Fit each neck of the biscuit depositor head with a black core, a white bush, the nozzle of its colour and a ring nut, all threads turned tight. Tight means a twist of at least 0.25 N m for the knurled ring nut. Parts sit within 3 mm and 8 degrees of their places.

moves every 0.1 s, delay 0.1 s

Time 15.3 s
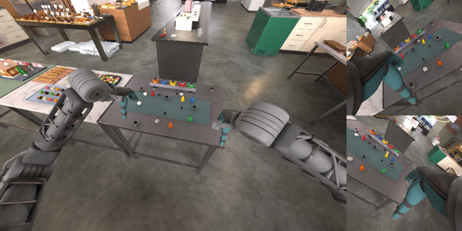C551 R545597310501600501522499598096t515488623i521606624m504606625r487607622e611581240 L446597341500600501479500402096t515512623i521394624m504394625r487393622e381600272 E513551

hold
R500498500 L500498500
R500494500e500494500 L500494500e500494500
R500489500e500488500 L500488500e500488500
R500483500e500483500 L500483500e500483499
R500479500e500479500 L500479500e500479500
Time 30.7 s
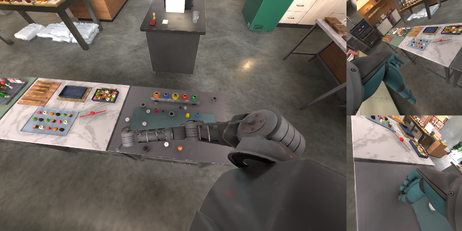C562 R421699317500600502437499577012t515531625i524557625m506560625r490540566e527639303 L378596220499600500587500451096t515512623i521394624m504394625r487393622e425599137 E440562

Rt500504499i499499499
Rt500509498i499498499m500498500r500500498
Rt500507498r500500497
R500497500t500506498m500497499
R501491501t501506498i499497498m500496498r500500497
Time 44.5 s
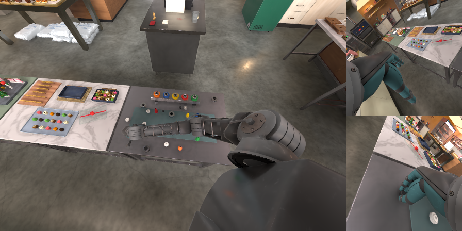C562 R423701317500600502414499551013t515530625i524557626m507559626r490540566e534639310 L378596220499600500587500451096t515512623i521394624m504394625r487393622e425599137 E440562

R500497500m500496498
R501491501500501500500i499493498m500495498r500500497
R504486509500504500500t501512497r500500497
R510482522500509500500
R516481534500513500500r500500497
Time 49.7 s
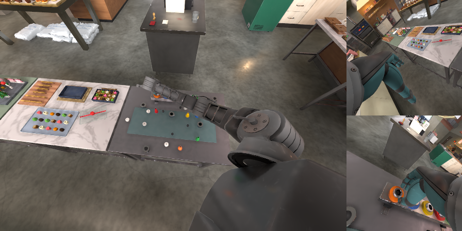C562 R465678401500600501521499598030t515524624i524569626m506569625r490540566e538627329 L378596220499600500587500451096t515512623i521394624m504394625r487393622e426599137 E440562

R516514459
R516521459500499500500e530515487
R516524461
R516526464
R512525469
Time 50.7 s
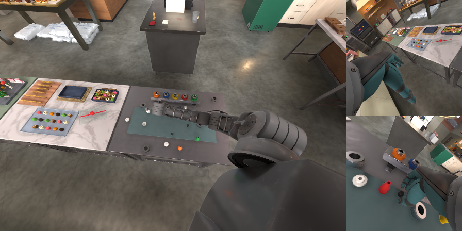C562 R478698371500600501519499598030t515524624i524569626m506569625r490540566e560639316 L378596220499600500587500451096t515512623i521394624m504394625r487393622e425599137 E440562

hold
R500502500
hold
R500500500
hold
Rt500505500i500494500m500495500
hold
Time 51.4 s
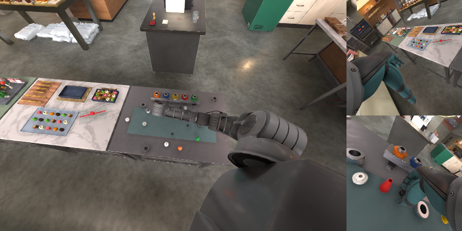C562 R478700371500600501519499598030t515524624i524569626m506569625r490540566e559639315 L378596220499600500587500451096t515512623i521394624m504394625r488393622e425599137 E440562

Rt500505500i500493500m500495500
Rt500505500i500493500m500495500
Rt500504500i500493500m500495500
Rt500504500i500493499m500495500
Ri500496499m500495500
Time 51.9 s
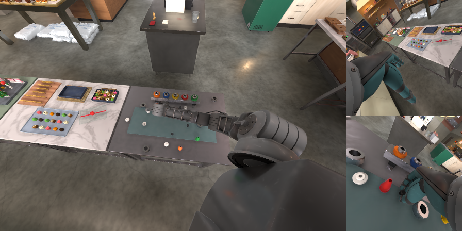C562 R478700370500600501519499598015t515531625i524560626m506562625r490540566e559639315 L378596220499600500587500451096t515512623i521394624m504394625r487393622e425599137 E440562

Rt500500499i499499499m500495500
Rt500504499i499497499m500499499
Rt501509498i499495499m500498499r500500498
Rt501511497m500498498r500500497
hold
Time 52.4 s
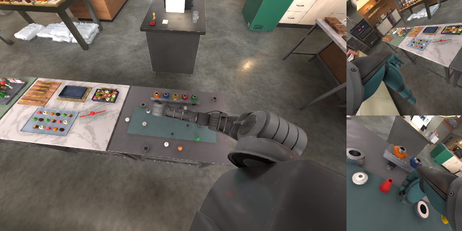C562 R478700370500600501519499598012t515531625i524557626m506559625r490540566e559639315 L378596220499600500587500451096t515512623i521394624m504394625r487393622e425599137 E440562

R500497501i499494498m500496498r500500497
R500491502t501508498r500500497
R501482508
R503473519r500500497
R506467531500501500500e502488518
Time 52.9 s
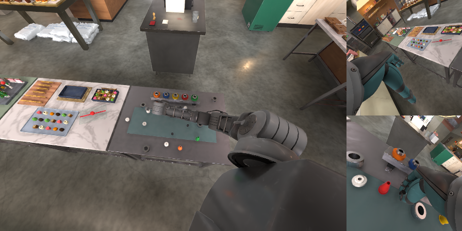C562 R478696372500600501519499598011t515532624i525557626m507559625r490540561e560639316 L378596220499600500587500451096t515512623i521394624m504394625r488393622e425599137 E440562

R507466539e501485521
R508469543500501500500i498495498r500501498e498485520
R508475543e496486518
R507484539500501500500e495488515
R506494531t502509498r500501499
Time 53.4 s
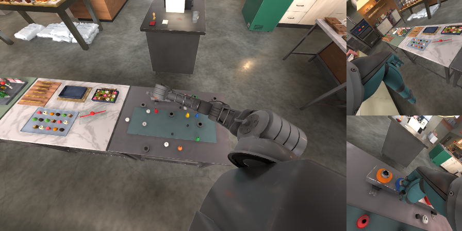C562 R481679392500600501520499598011t515532624i524557626m507559625r490541558e560632326 L378596220499600500587500451096t515512623i521394624m504394625r487393622e425599137 E440562

R505502520
R502504511
R501503505
Rt501510497r500501499
R500501500i499494498
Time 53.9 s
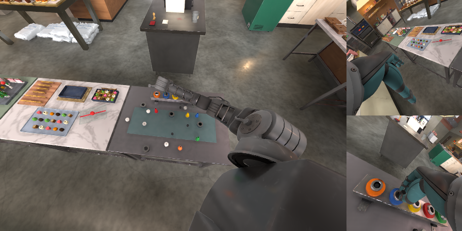C562 R483678402500600501521499598011t515532624i524557626m507559625r490542557e557629329 L378596220499600500587500451096t515512623i521394624m504394625r487393622e425599137 E440562

Rm499495498
Rt502510497
R500501500
R500504501
R500506502
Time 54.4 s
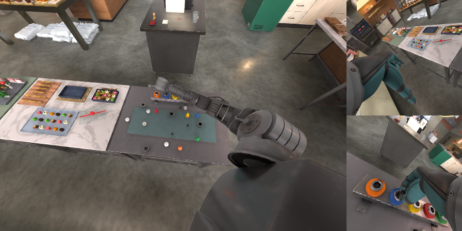C562 R483679402500600501521499598010t515533624i524557626m506559625r490543556e557629329 L378596220499600500587500451096t515512623i521394624m504394625r487393622e425599137 E440562

R500507501
R500507500
R500506500
R500503500
hold
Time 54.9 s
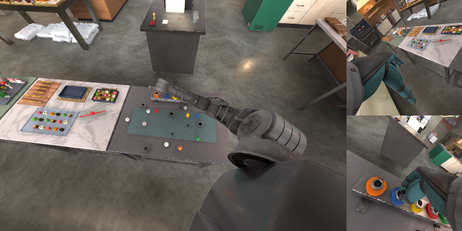C562 R483682403500600501521499598010t515533624i524557626m506558625r490543556e556630329 L378596220499600500587500451096t515512623i521394624m504394625r487393622e425599137 E440562

hold
Rt501505499i499497499m500498499
Rt500499500i500499500m500499500
Rt500498500i500502500m500502500
Rt500496500i500505500m500505500
Rt500492500i500514500m500511500r500499502
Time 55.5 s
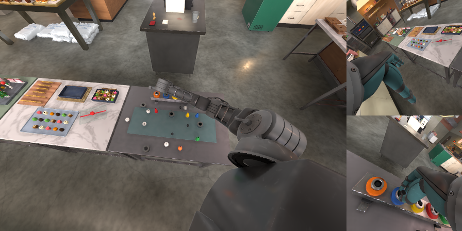C562 R483682403500600501521499598013t515530625i524557626m506559625r490543556e556630329 L378596220499600500587500451096t515512623i521394624m504394625r487393622e425599137 E440562

Ri500515500r500498506
Rt500496500i500509500r500497507
Ri499501500r500498506
Rt500501500r500499505
hold
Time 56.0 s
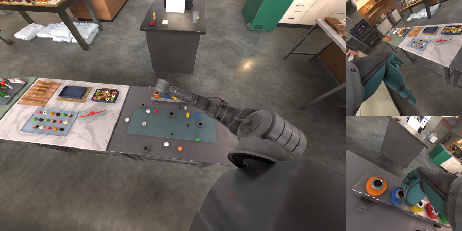C562 R483683403500600501521499598032t515523624i524571626m506570625r490540563e556630329 L378596220499600500587500451096t515512623i521394624m504394625r487393622e425599137 E440562

hold
R500499500
R500496500
R500492499
R502489492500499500500
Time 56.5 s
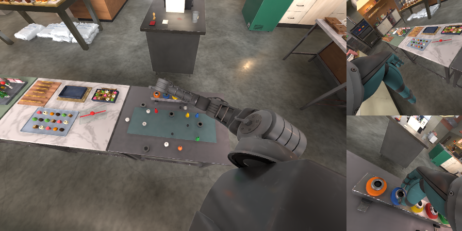C562 R483681402500600501521499598031t515524625i523569626m506570625r490540566e557630329 L378596220499600500587500451096t515512623i521394624m504394625r488393622e425599137 E440562

R503488481500498500500
R506493468500497500500
R507499456500496500500
R509503449499495500500
R509506447499495500500e528505486
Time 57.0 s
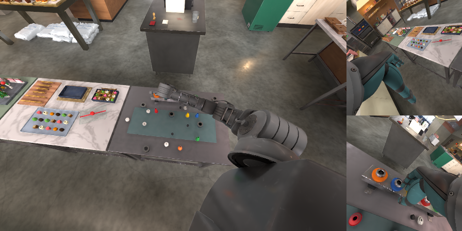C562 R486678387500600502516498599030t515524625i523569626m506570625r490540566e566632326 L378596220500600500587500451096t515512623i521394624m504394625r487393622e425599137 E440562

R508507448500495500500e526503486
R508508448500495500500
R508510448499495500500
R508512448499494500500
R508513449500494500500
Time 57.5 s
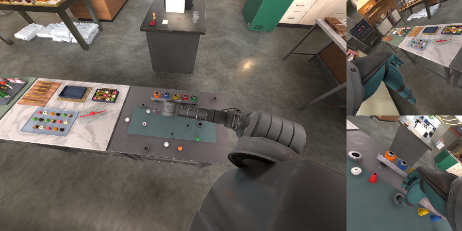C562 R491683358499600501506499600030t515524625i523569626m506570625r490540566e579635317 L378596220499600500587500451096t515512623i521394624m504394625r487393622e425599137 E440562

R508514449500495499500e515503485
R508514449499495499500e513503486
R508515450499495500500e512503484
R507516455500496500500e510503484
R505517464500497500500
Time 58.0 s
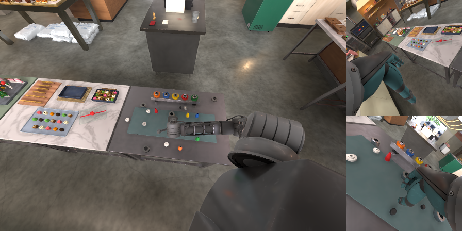C562 R495691331500600501496499600030t515524625i523569626m506570625r490540566e588636308 L378596220499600500587500451096t515512623i521394624m504394625r487393622e425599137 E440562

R503517477500497500500
R502517489
R501515496
R500510499
R500506500
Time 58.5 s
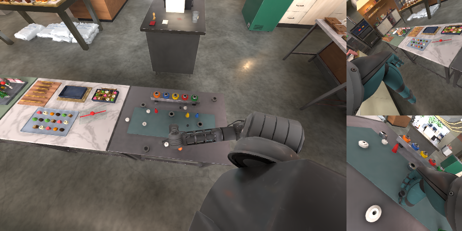C562 R497699322500600502493498600030t515524625i523569626m506570625r490540566e589638303 L378596220499600500587500451096t515512623i521394624m504394625r487393622e425599137 E440562

hold
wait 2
Rt500506500i500494500m501495500
hold
Ri500494500m500495500
Rt500505500i500494500m500495500
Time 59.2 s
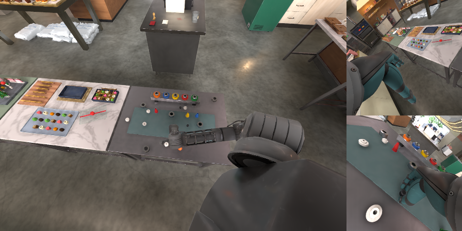C562 R497700322500600501493499600023t515528625i523565626m507566625r490540566e589638303 L378596220499600500587500451096t515512623i521394624m504394625r487393622e425599137 E440562

Rt500504500i500494500m500495500
Rt500505500i500494500m500495500
Rt500505500i500493500m500495500
Rt500503499i500497499m500499499
Rt501507497i499496498m500497498r500500499
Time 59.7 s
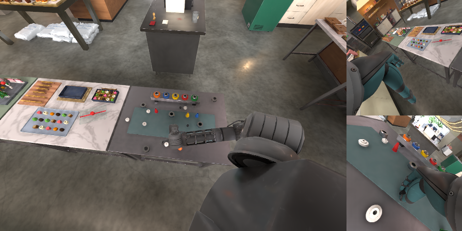C562 R497700322500600501493499600012t515532625i524558626m506560626r490540566e589638303 L378596220499600500587500451096t515512623i521394624m504394625r487393622e425599137 E440562

Rt502512496i499495497m500496497r500500497
R500497500t502513496m499495498
R500492501i499494498r500500497
R501486509500502500500r500500497
R502481520500504500500t501511497
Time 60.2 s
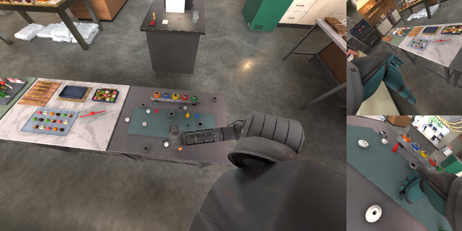C562 R497699322500600501493499600010t515534624i524557625m506560625r490540563e590638303 L378596220499600500587500451096t515512623i521394624m504394625r487393622e425599137 E440562

R503480533500506500500m500494498r500500497e500494514
R503481543500508500500e498493517
R504483550500509500500r500501497
R504484551500509500500
R505485551500509500500
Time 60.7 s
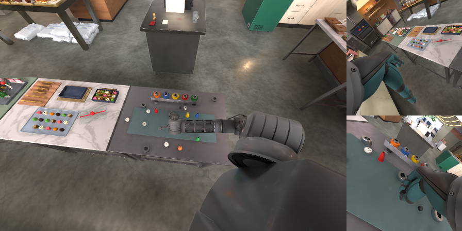C562 R498689341500600501505499600010t515534624i524557625m506560625r490540559e589635310 L378596220499600500587500451096t515512623i521394624m504394625r487393622e426599137 E440562

R505486551500509500500r500501499
R504487552500510500500e488496517
R504488552500510500500e486495518
R504490552501509500500r500501499e485495517
R505492552501509500500
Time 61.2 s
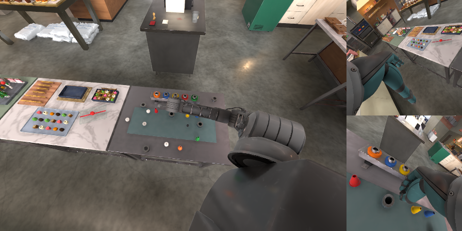C562 R500681369499600501522500597010t515534624i524557625m506560625r490542557e583633318 L378596220499600500587500451096t515512623i521394624m504394625r487393622e425599137 E440562

R504493550500509500500
R503494547500509500500
R503497540501508500500
R503501529501505500500
R502503518500503500500
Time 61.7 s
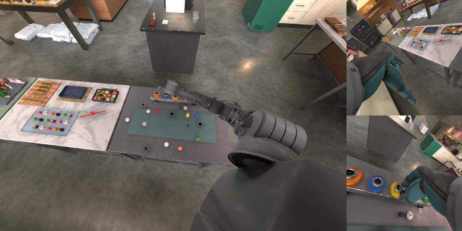C562 R502677395499600501538500592010t515534624i524557625m506560625r490543556e573631325 L378596220499600500587500451096t515512623i521394624m504394625r487393622e425599137 E440562

R501503510500502500500
R500502505
hold
R500501500
hold
